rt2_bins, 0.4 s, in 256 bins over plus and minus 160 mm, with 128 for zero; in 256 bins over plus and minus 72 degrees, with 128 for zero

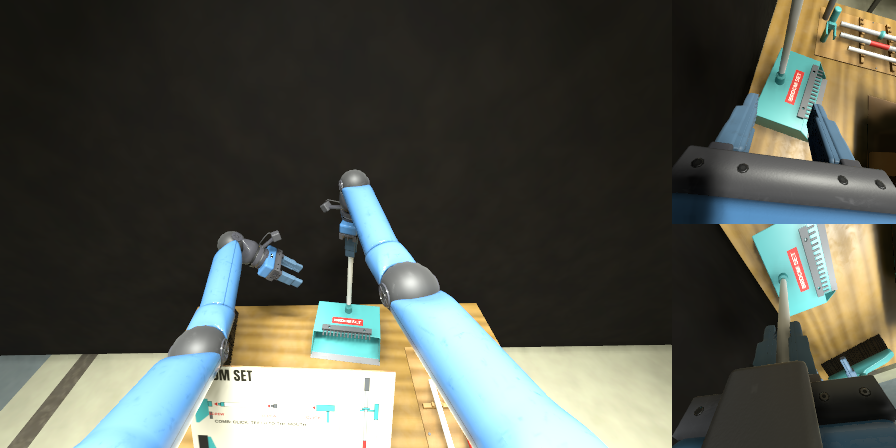R 731 -45 358, 0 0 -100, -95 32 0, 15. L 715 125 269, 7 -78 -62, -100 -9 0, 56. Base. Head 0 34. Camera 117 0 877, 83 0 -56, 0 -100 0

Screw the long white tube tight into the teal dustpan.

0 129 128 128 128 128 59 182 128 128 128 128 128 128 104 128 128 128 128 128
